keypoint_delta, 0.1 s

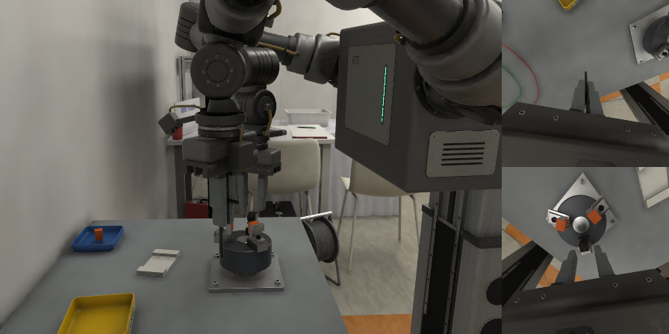R 4 305 882, 0 100 1, -89 0 46, 32. L -40 226 594, 0 100 0, 60 0 80, 4. Base. Camera 457, 0 25 97, 100 0 0

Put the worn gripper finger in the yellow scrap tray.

R500504500500499500500499500 L500500500497500497502500504 B500500500
